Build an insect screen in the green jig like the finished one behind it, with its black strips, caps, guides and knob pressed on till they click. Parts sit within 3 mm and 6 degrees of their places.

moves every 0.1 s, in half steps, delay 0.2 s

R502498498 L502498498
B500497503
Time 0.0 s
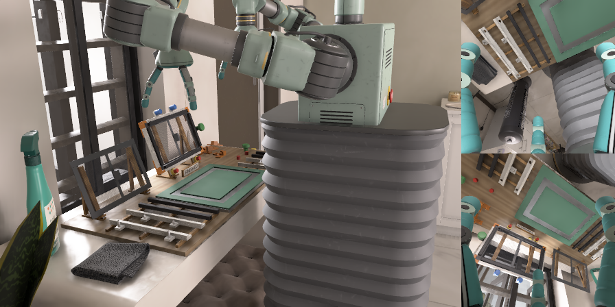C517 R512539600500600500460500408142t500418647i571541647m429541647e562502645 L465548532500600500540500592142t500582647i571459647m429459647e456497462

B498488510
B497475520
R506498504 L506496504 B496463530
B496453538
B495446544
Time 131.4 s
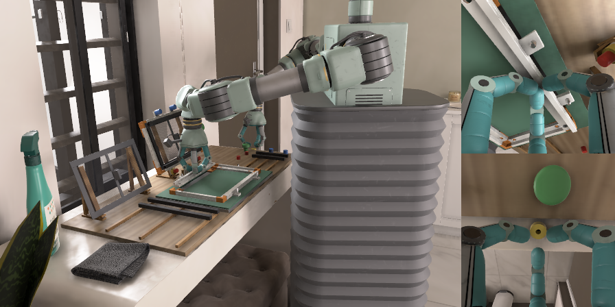C517 R520624685495599488440506580024t500480633i518510633m482510633e581527706 L469615582500600500410500543004t500514633i507495631m494495632e494547516

L502498498498502502500
L504500496
L504502498496502502500
L504504498
L504504500
L504502500
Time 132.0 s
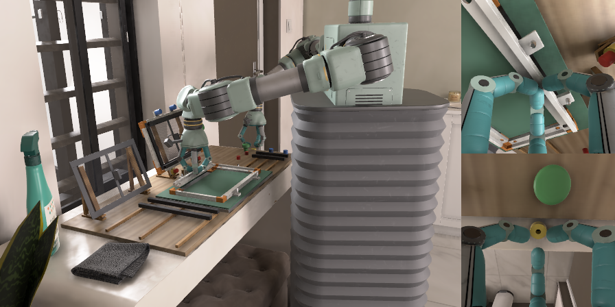C517 R520624685495599488440506580024t500480633i518510633m482510633e581527706 L469616582499600498410500544004t500514633i507495631m494495632e494546517

L504502500502500500500
L502504498
L502506498504500498500
L502508496m506512492
L502508498
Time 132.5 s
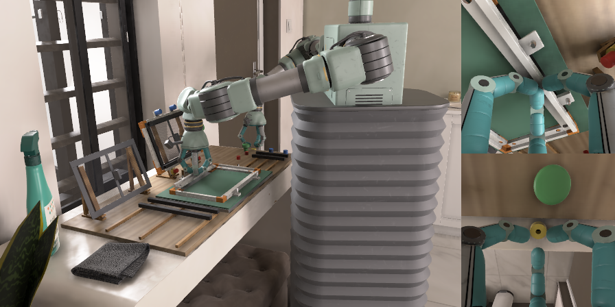C517 R520624685495599488440506580024t500480633i518510633m482510633e581527706 L469617582499600499410500544004t500514633i507495631m494495632e494547517

L502508498
hold
L500504498
hold
hold
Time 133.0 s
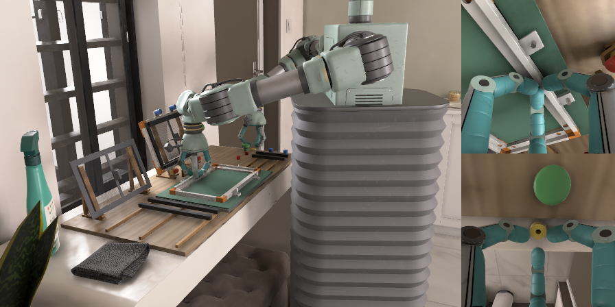C517 R520624685495599488440506580024t500480633i518510633m482510633e581527706 L469619582500600500410500544004t500515633i506495631m494495632e495549517

L502498498
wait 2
R502504498 Lt500494496i495504496m504505496
R502510496 Lt500501500i499500500m501500500
R502514496 Lt500502500i501499500m499499500
R500514496 Lt500503500i503499500m497499500
R502512496 Lt500504500i504498500m496498500
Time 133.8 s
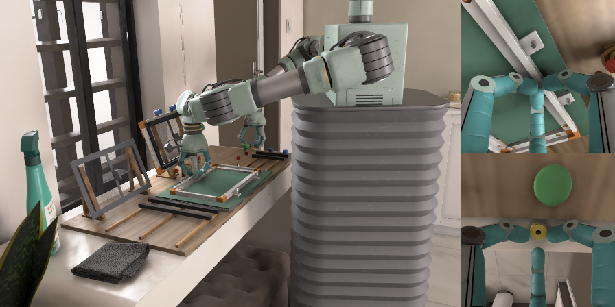C517 R520625685495599488440506580024t500480633i518510633m482510633e580527706 L469619582500600500410500544005t500515633i507495631m494495633e495549517

R500508496 L502496498t500504500i506497500m493496500
R502502498 L504480496t500501500i505497501m493497500
L504464490t500499500i504498501
L509446470t500498500
L519440442i502500501e489474436
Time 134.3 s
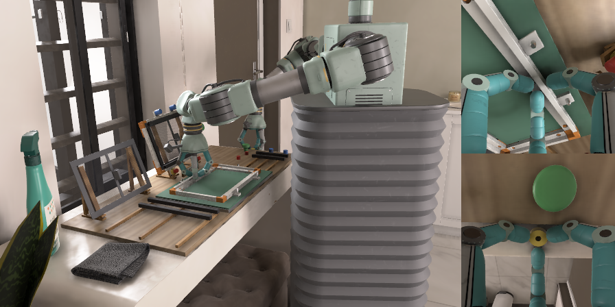C517 R520627685495599488440506580024t500480633i517509632m482510633e579527706 L469618582500600500410500544018t500519633i513491632m486491632e494548517

L528440407
Ri499501501 L537444379
L541448359
L545452349
L547460345
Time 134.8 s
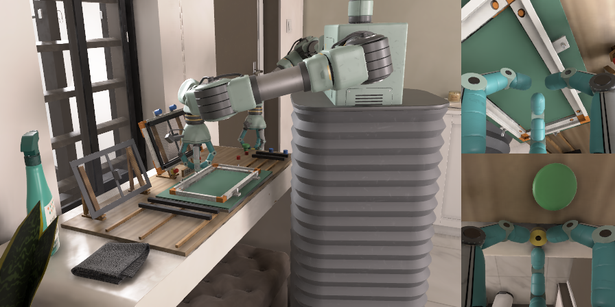C517 R520627685495599488440506580023t500480633i517510633m482510633e579527706 L473607567500600500410500544019t500518633i515491633m485491632e493542496

L549464343
L549466341
L549468341
Ri500500499 L549472339
L549474341500500500500
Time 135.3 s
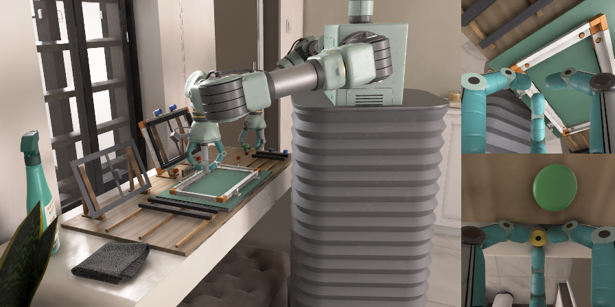C517 R520627685495599488440506580023t500480633i517510633m482510633e579527706 L482600538500600500410500544020t500518633i515491633m485491632e499537470

L549476339
Ri501500500 L549476341
L549478343
L547480353
L539484375
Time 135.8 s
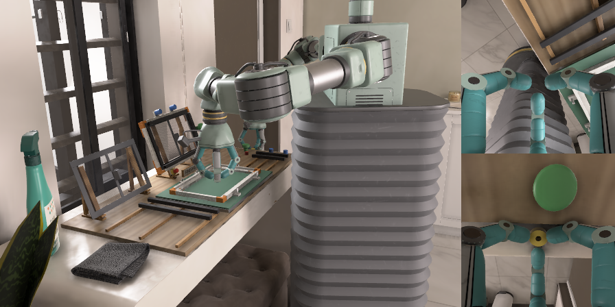C517 R520627685495599488440506580023t500480633i517510632m482510633e579527706 L492594502500600501410499544020t500518633i515491633m485491632e525530436

L530488403
L519492442
hold
hold
hold
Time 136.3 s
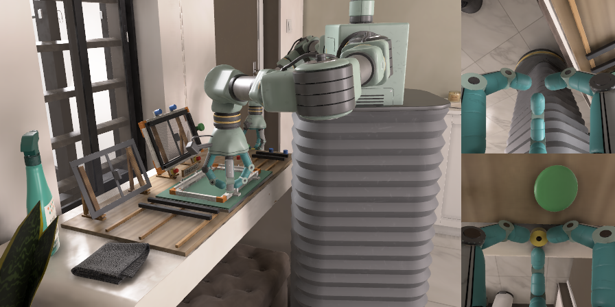C517 R520627685495599489440506580024t500480633i517510632m482510633e579527706 L499592481500600501410499544020t500518633i515491633m485491632e542527425

R500498496t500504500i497498500m504498500
Rt500505500i496498500m505497500
Rt500505500i496498500
R502498496t500499500i500499500m505497500
R502494498t500501499i498497498m503499498
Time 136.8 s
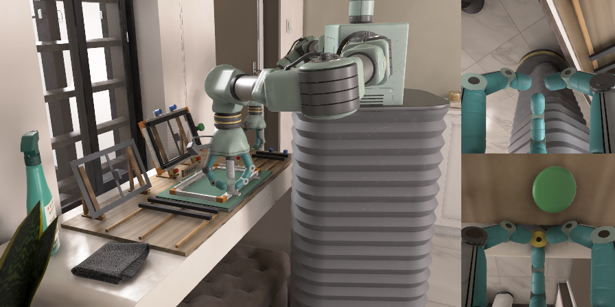C517 R520627685495599488440506580017t500484633i515510633m486508633e579527706 L499592481500600500410500544020t500518633i515491633m485491632e542527425

R502488500t500503497i495496496m505498496
R502482502i495497497m504498496
R504476502t500505497i494497497
Ri494496496m504497497
Rt500505497i493495496
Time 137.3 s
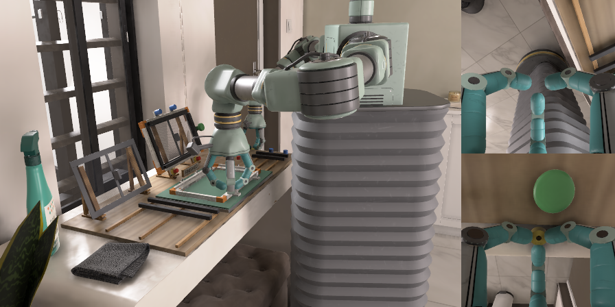C517 R520626685495599488440506580016t500484632i515509632m488507632e580527706 L499592481500600500410500544020t500518633i515491633m485491632e542527425

R502494500t500506497i492495495m506496496 L502498498
hold
Rt500507496i491494494m507495495
Ri490493493m508495495
R502492498t500508495
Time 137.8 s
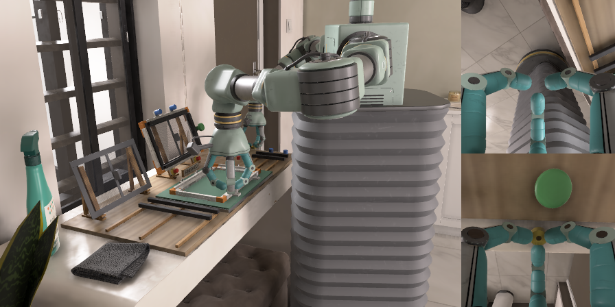C517 R520624685495599489440506580015t500484633i515509633m488507632e581527706 L499592481500600500410500544020t500518633i515491633m485491632e542527425

R502480494t500509494i489492492m509494494
R502468486
R501456472
R501450454
R501450432
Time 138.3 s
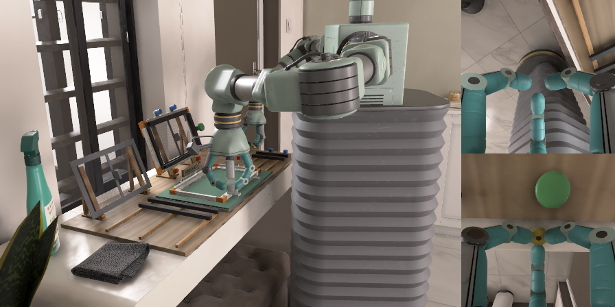C517 R520621684495599489440506580015t500484633i514509633m488507632e582526706 L499592481500600500410500544020t500518633i515491633m485491632e542527425

R500452410
R500454388
R499460370
R499464356
R501472346
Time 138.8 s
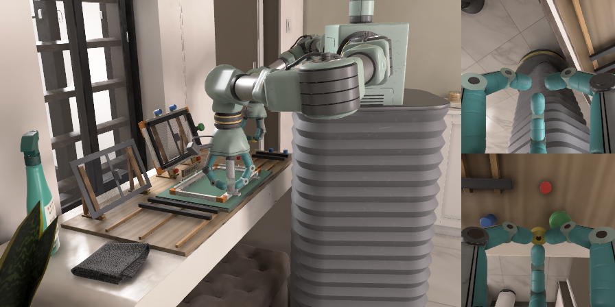C517 R520612668495599489440506580015t500484633i514509633m488507632e578525706 L499592481500600500410500544020t500518633i515491633m485491632e542527425

R499476342500500500500
R501482340
R501486340
R501490340
R501494340e338518399
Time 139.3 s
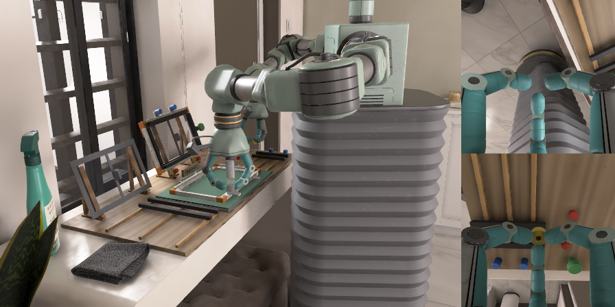C517 R519607636495599489440505580015t500484633i514509633m488507632e552525698 L499592481500600500410500544020t500518633i515491633m485491632e542527425

R501498340
R501502342
R501508348
R501512360
R501516378
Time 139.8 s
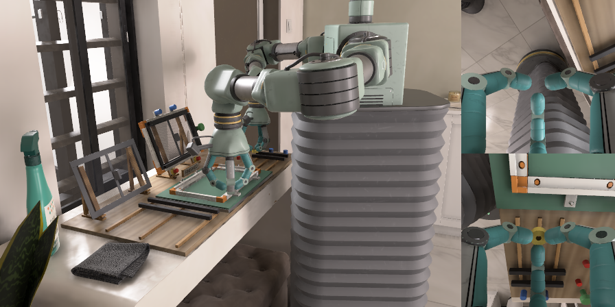C517 R519606603495599489440506580015t500484633i514509633m488507632e521531674 L499592480500600500410500544020t500518633i515491633m485491632e542527425

R502520398
R502524424
R501528452
R501524476i490491492
hold
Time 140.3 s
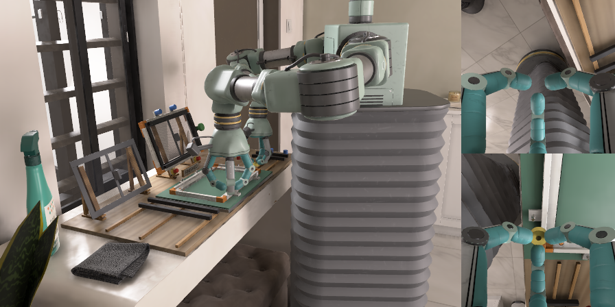C517 R519611580495599489440506580015t500484633i514509633m488507632e508538653 L499592480500600501410500544020t500518633i515491633m485491632e542527425

hold
R502500502
hold
hold
hold
Rm508494495
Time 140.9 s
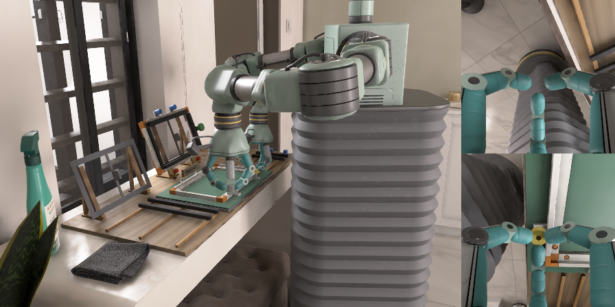C517 R519613578495599489440506580015t500484633i515509633m488507632e508540652 L499592480500600501410500544020t500518633i515491633m485491632e542527425

R502498504
hold
hold
hold
R502498502502500500500
R502496502510500494500
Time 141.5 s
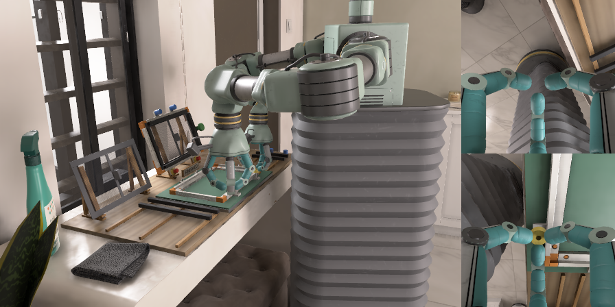C517 R519613579495599489440506580015t500484633i515509633m488507633e508540652 L499592480500600501410500544020t500518633i515491633m485491632e542527425

R504496504518500490500
R504498502518500490500
R504502502
R502504502
R502504504
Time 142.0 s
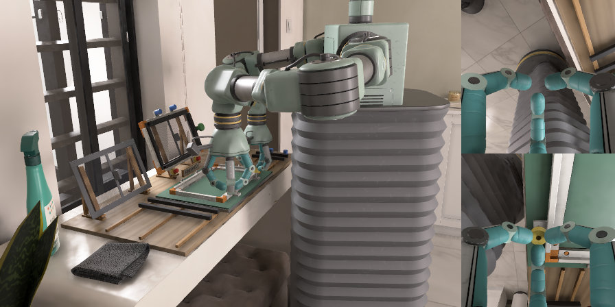C517 R519613579500600497440502580015t500484633i515509633m488507633e506538648 L499592480500600501410500544020t500518633i515491633m485491632e542527425

R502506502
R502508502
R502512500
R502512502
R502514502
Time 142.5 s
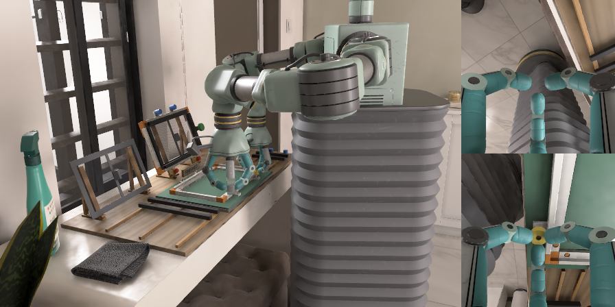C517 R519615579500600498440502580015t500484633i515509633m488507633e506539647 L499592480500600500410500544020t500518633i515491633m485491632e542527425

R502512502i490490491m507494494
R502508502
hold
hold
Rt500509493i490491492m507496495
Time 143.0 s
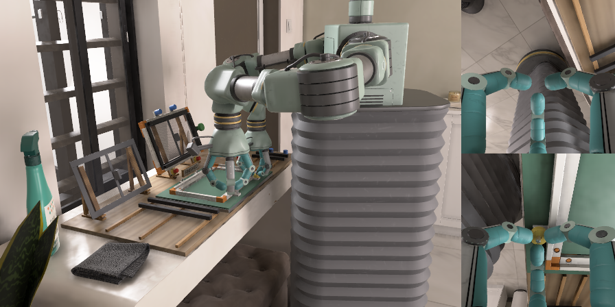C517 R519618579500600498441502580015t500484633i515508633m488506633e506540647 L499592480500600501410500544020t500518633i515491633m485491632e542527425

hold
hold
Rt500505497i494495496m503498498
Rt500500501i499500500m500499500
Rt500498500i501501500m499501500
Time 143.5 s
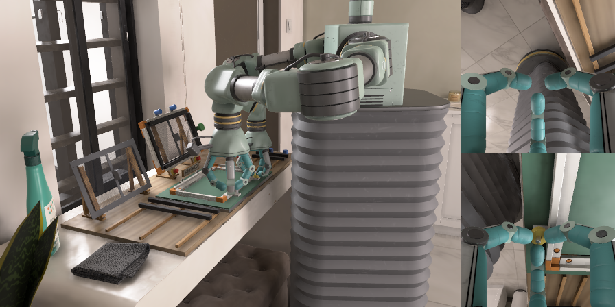C517 R519618579500600498440502580015t500484633i515508633m488506633e506540647 L499592480500600501410500544020t500518633i515491633m485491632e542527425

Rt500497500i503502500m497502500
Rt500496500i504502500m495503500
Rt500497500i502501500m495503500
Rm497503500
Rt500500499
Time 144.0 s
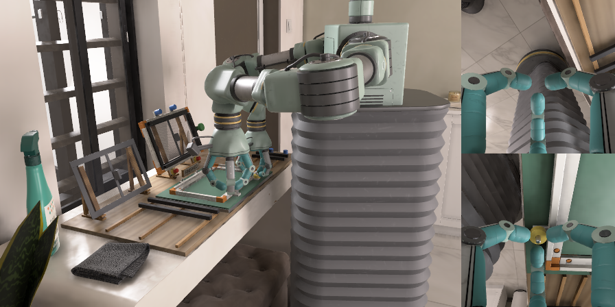C517 R519618579500600498440502580024t500480633i518510633m483508633e506540647 L499592480500600501410500544020t500518633i515491633m485491632e542527425

R502490504
R500478508500502500500
R494464522500512500500
R487456540500530500500
R481454558500552500500
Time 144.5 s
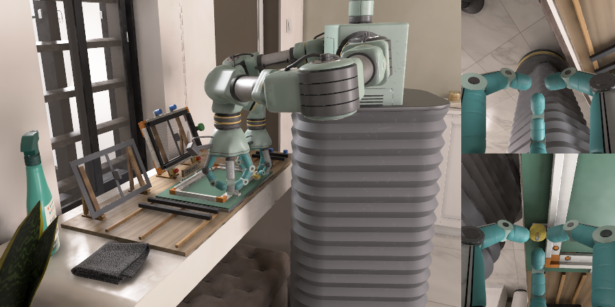C517 R518615580500600498442502581025t500480633i518510633m482510633e506538648 L499592480500600501410500544020t500518633i515491633m485491632e542527425

R477458570500568500500
R476464579502578500500
R474468581502584500500
R474472579502586500500
R474474579502588500500
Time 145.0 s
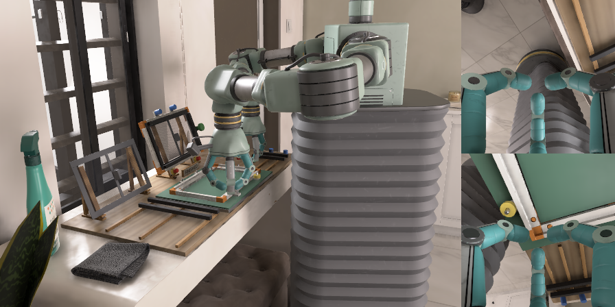C517 R513607594499600498484501599025t500480633i518510633m482510633e513535664 L499592480500600501410500544020t500518633i515491633m485491632e542527425

R474478579502588500500
R474478581500588500500
R474480581500588500500
R474480581500588500500
R472482581502588498500
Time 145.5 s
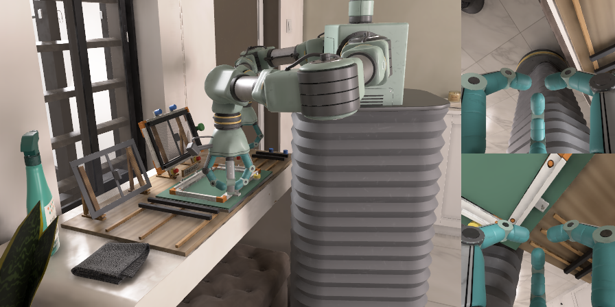C517 R508603608499600499539501592025t500480633i518510633m482510633e522534675 L499592480500600501410500544020t500518633i515491633m485491632e542527425

R472482581502586498500
R472484577500578500500
R475486571500564500500
R483488554500544500500
R491492534500524500500
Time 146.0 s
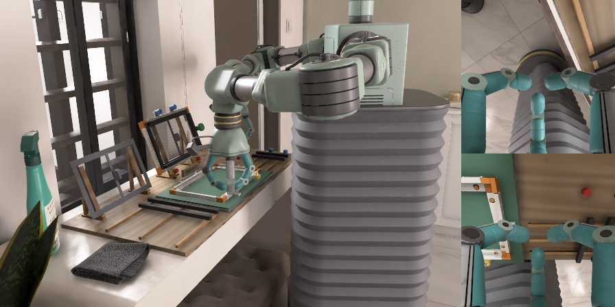C517 R501600626500600500587500550025t500480633i518510633m482510633e535534688 L499592480500600501410500544020t500518633i515491633m485491632e542527425

hold
hold
hold
hold
hold
hold
